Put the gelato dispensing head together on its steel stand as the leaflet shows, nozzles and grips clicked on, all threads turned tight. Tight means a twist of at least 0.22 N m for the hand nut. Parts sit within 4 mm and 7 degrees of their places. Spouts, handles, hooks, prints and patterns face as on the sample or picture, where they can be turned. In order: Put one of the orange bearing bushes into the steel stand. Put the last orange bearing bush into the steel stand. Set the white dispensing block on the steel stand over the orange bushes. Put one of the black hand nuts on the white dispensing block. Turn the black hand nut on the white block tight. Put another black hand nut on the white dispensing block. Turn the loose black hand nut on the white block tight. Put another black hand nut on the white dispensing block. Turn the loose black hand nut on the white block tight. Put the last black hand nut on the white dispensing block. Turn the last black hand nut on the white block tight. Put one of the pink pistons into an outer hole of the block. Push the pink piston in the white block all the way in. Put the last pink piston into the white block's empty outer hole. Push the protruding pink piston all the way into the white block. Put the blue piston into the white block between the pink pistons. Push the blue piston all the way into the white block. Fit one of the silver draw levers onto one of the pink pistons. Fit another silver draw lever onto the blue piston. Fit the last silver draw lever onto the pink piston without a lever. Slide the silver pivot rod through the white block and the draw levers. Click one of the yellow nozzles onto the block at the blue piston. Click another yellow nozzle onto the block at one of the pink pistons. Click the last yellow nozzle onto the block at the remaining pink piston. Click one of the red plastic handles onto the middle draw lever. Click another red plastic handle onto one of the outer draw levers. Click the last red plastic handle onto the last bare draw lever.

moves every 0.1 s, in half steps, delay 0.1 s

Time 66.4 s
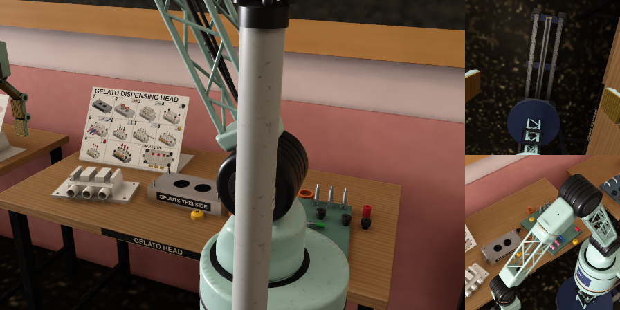C523 R362601494500600500536500593176e447441463

hold
R506500502500504500500
R518500507500512500500
R539500517500526500500
R560502529500542500500
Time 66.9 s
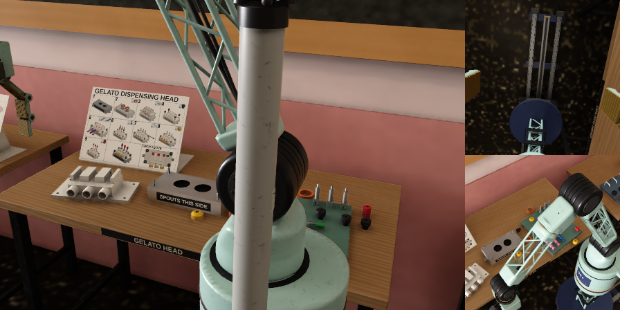C523 R366601496500600500546500589176e449440463

R580502536500554500500
R591500541500564500500
R597502543500568498500
R599502546500568498500
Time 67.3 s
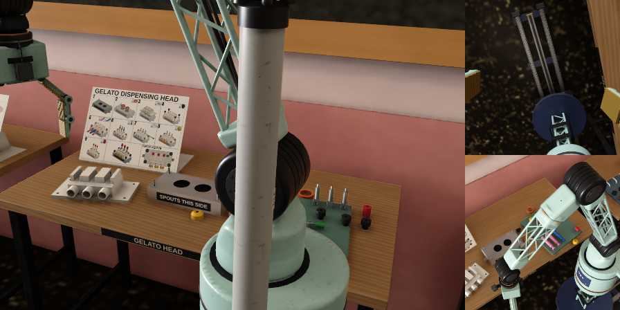C523 R385601505499600499581502559176e461435466

R599502546500568496500
R601500544500568496500
R599502546502566496500
R599502546502566494500
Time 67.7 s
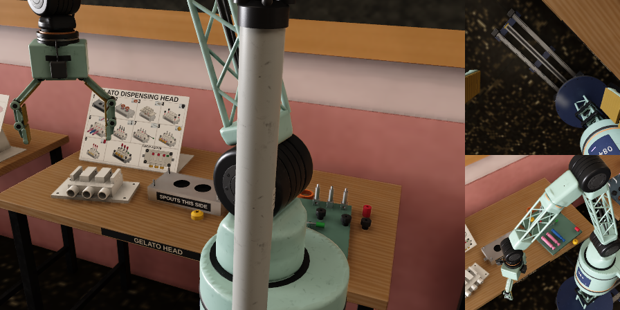C523 R406602515498600499599503511176e474432468

R599502546502568494500
R597502545502568494500
R599502544502568494500
R599502546502568494500
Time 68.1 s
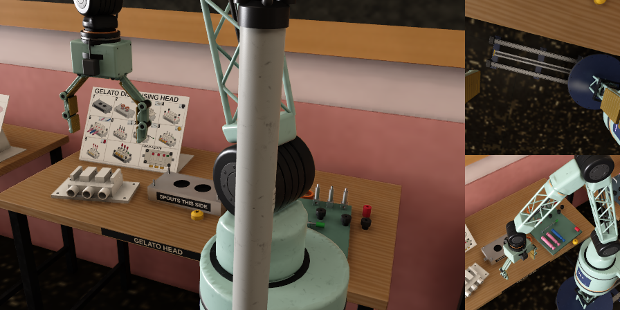C523 R427602524498600499592502460176e484429469

R599504544500568494500
R599502546500568494500
R599502546502568494500
R599502546502566494500
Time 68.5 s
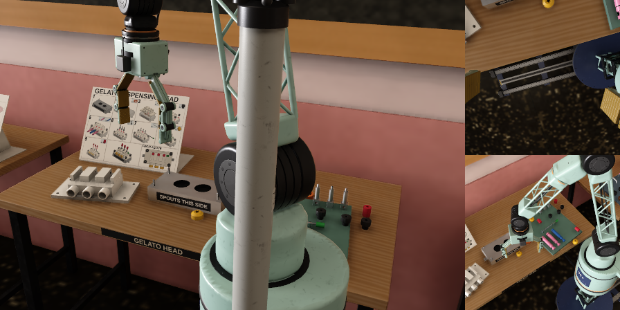C523 R446603533497600498565500424176e491429471

R599502546502566494500
R599504546503568492500
R599502546503568492500
R599502548501568492500
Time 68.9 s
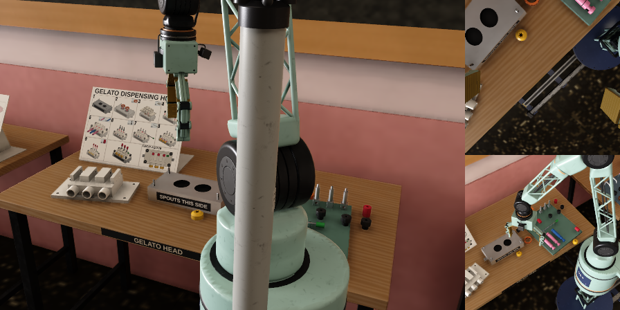C523 R470603543497600499512499401176e501428474

R595502543500564494500
R585504539503556492500
R566502529503544492500
R543502521503528492500
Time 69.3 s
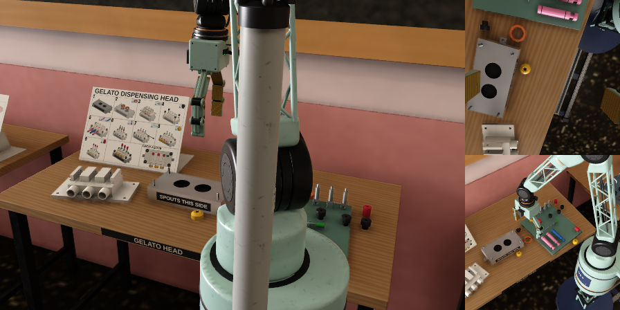C523 R488604551497600499470498405176e506429478

R521500512502514494500
hold
R502500502
R500500502
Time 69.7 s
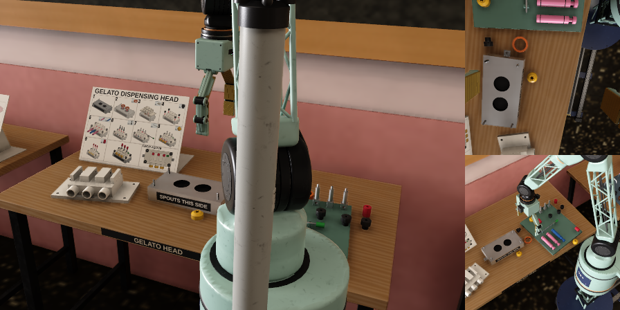C523 R490604553499600500463499407176e507429478

hold
hold
R500488500
R500474502
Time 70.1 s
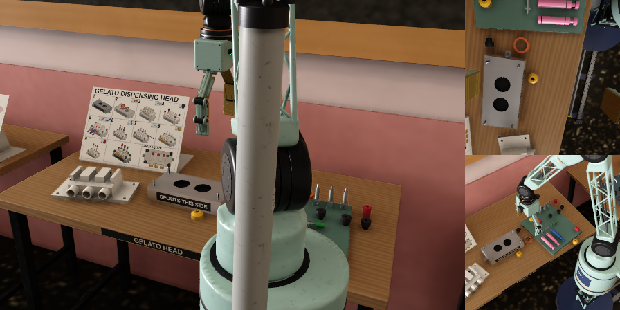C523 R490603553500600500464500407176e507429478

R506470504500502500500
R513480509500506500489
R531506520498512500500
R548532532498516500476
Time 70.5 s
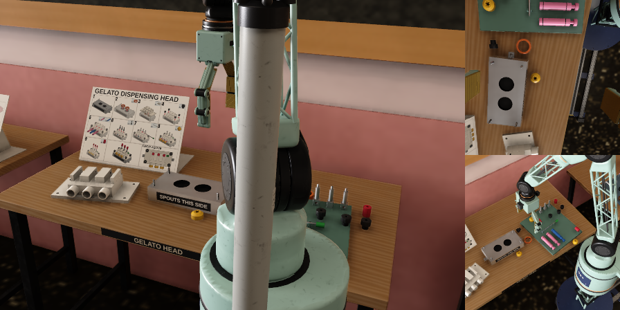C523 R494599555500600500459500409176e508428476

R567554547500522498500
R578564552502526498471
R582566554502528498500
R584570556502528496487
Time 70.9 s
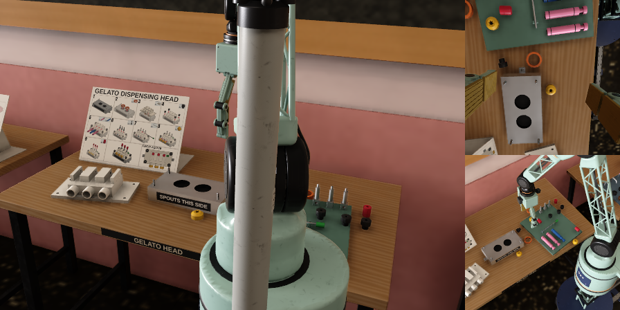C523 R509612566498600499443498418139e513434495

R582568556502528496500
R584568556502528496482
R584568556502528496500
R584570556504528494482
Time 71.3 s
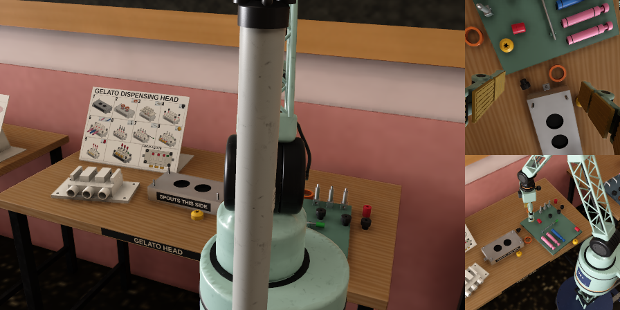C523 R527627578498600498427497431112e523443515

R584570556504528494500
R584568556504528496484
R584568556502528496500
R582568554502528494483
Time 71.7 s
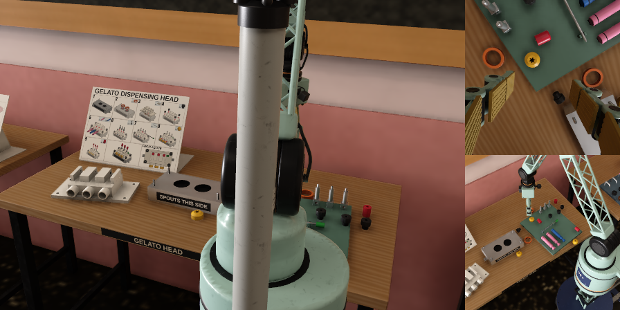C523 R545642590498600498414497448086e535456533

R582568556504528494500
R576566552504526496491
R561566541504520496500
R540564529504514496500
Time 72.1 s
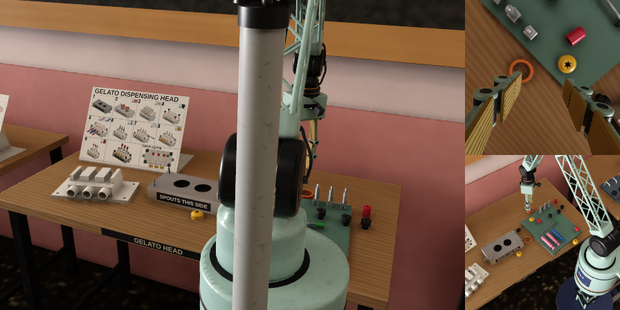C523 R561656600498600498406497465068e547469546

R517548513
R504534502
R498518500
hold
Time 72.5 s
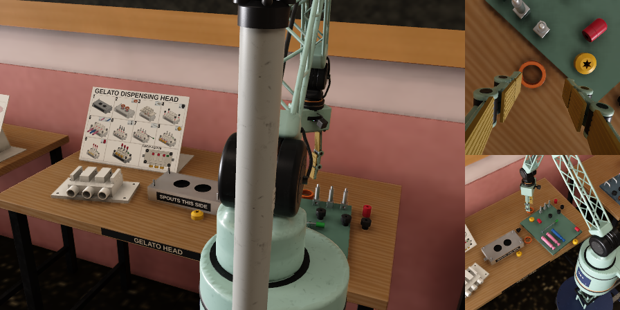C523 R563664602499600499405499468068e549474551

hold
hold
hold
R506508502
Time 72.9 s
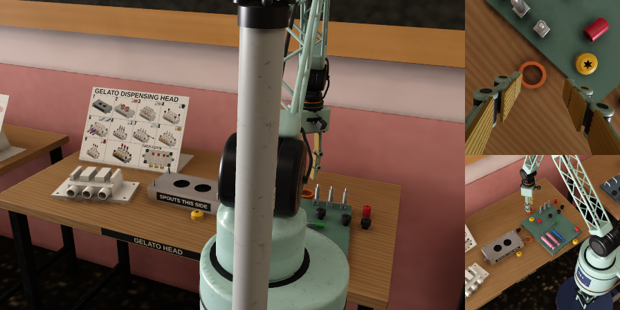C523 R563664602500600500405500468068e549474551

R512518505
R519536509
R523550510
R519556507
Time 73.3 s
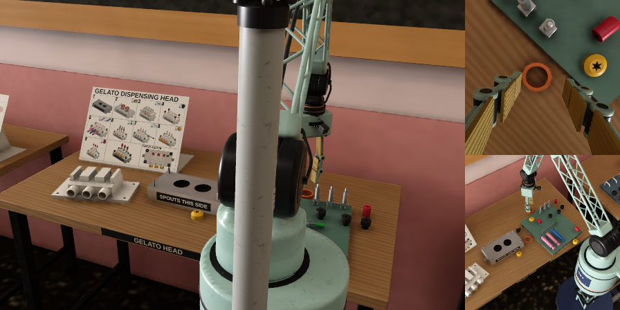C523 R567672604499600499405499468068e552480556

R510550505
R500534500
R500522500
hold
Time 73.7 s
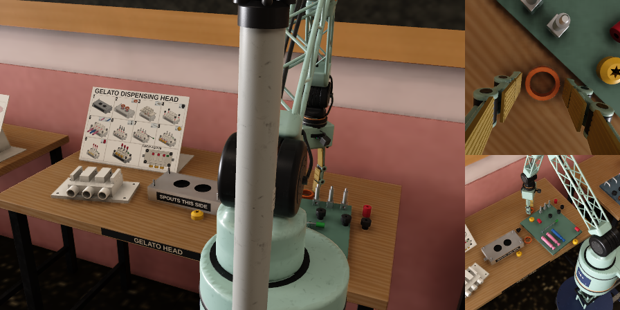C523 R568680604499600500405499468068e554487560

R500502500
hold
R500500500500500500480
R500500500
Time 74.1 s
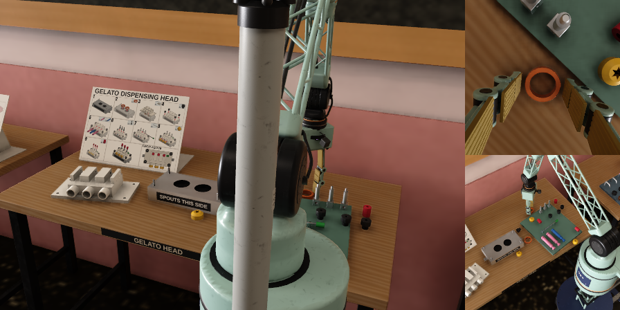C523 R568680604500600500405500468068e554487560

hold
hold
hold
hold
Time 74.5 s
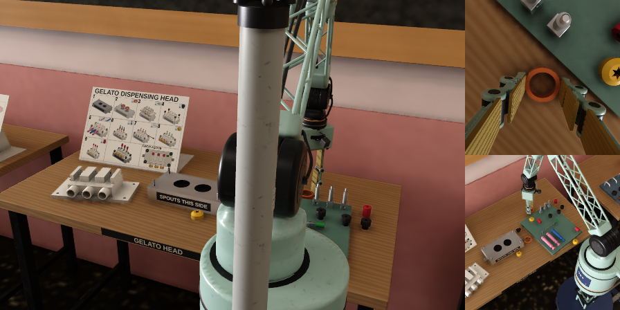C523 R568680604500600500405500468053e554487560

R500500500500500500493
R500500500500500500504
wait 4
R500488500
R498472500
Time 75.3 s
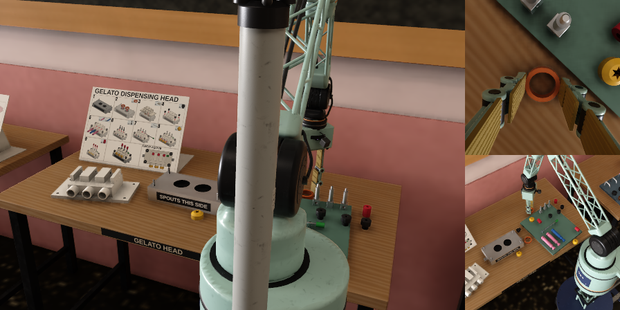C523 R568680604500600500405500468053e554486560

R492450499
R482436501500498500500
R454432499498492500500
R426438496498486500500
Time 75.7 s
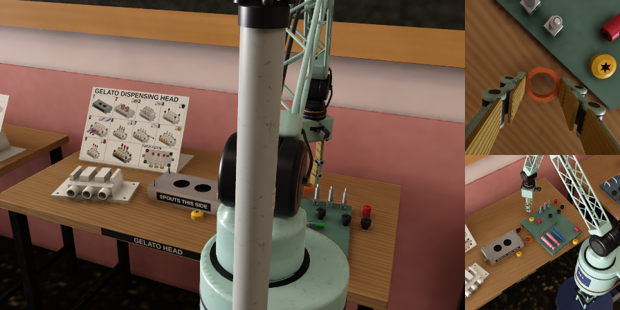C523 R565668604500600501406500466053e549476553

R404448497498482500500
R394454496498480500500
R390462496498480502500
R388468496498480504500
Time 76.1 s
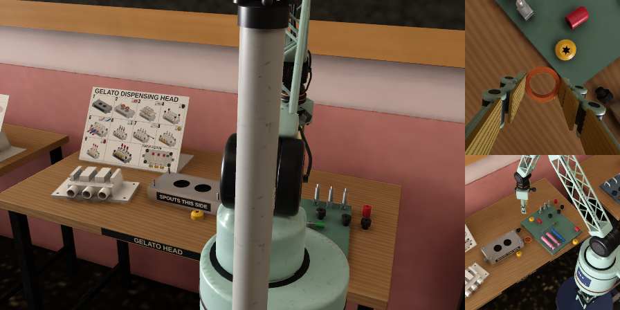C523 R544657603502600500411502454053e532468548

R388470496500480504500
R386474495500480504500
R386480495498480504500
R384484495498478504500
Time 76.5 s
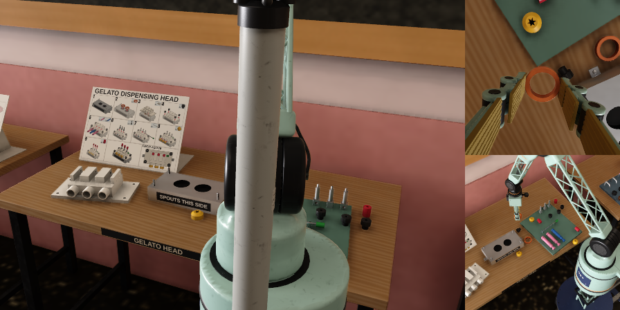C523 R520651602502600501419502441053e515463544

R384490495498478504500
R382494495500480504500
R382500497500480504500
R382504495500478506500
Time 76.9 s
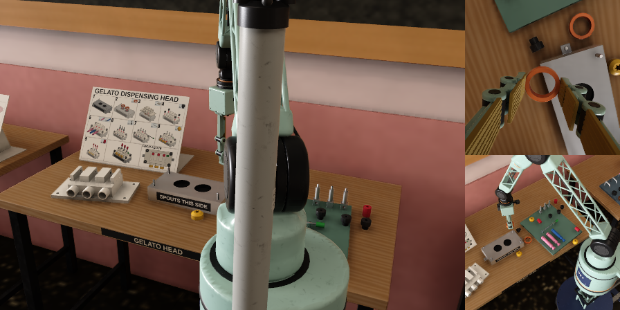C523 R495649602502600500429502429053e499462542

R384508495500478506500
R386514497500480504500
R396526496500482504500
R414540498500484504500
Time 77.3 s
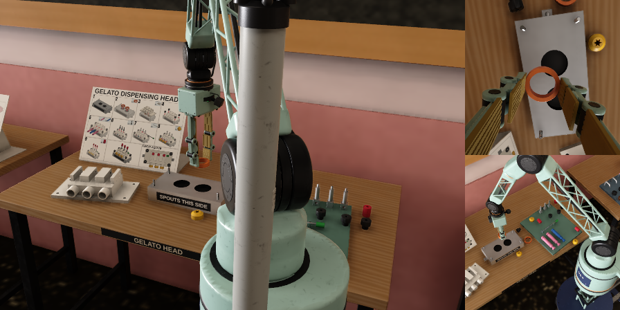C523 R470651601502600500441501419053e484466542

R444552500500490506500
R470562500500494506500
R490554499
R498536500
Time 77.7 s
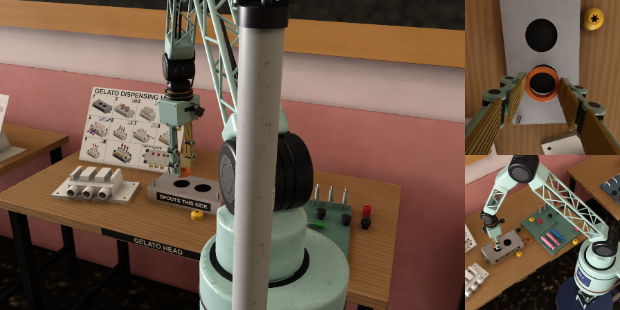C523 R460662600501600499447500415053e477474549

R502516500
hold
hold
R500500500
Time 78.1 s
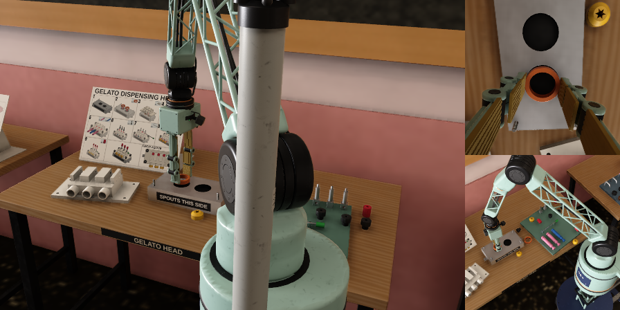C523 R460665600500600500447500415053e477475550

R500502500
R500506500500500498500
R500510500
R498512500
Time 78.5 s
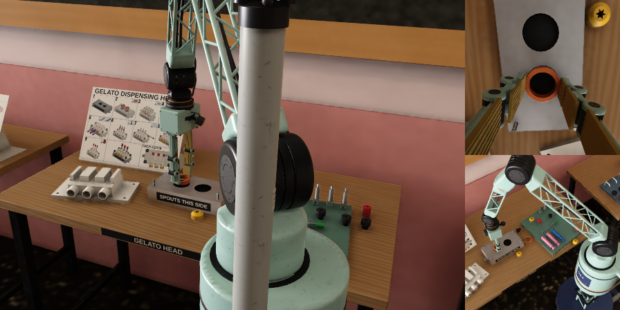C523 R460666600500600500447500415053e476476551

R498510502
R500510502
R500510500
R500510498
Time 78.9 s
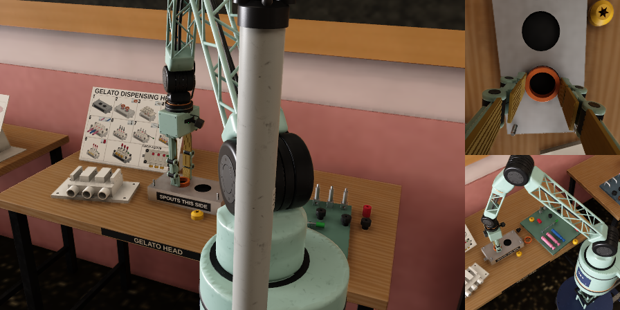C523 R459668600501600500447500415053e476477552

R500510500
R500510500
R500500500
hold
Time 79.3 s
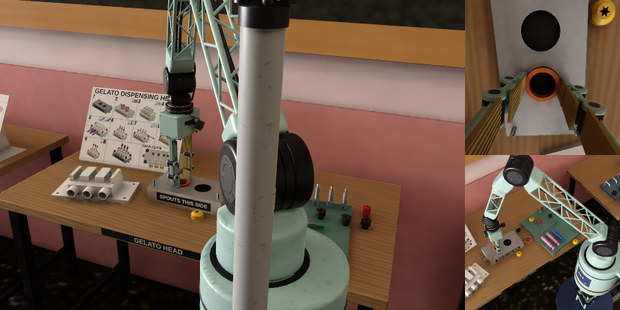C523 R459669600500600500447500415053e476478553

hold
hold
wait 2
R500500500500500500510
hold
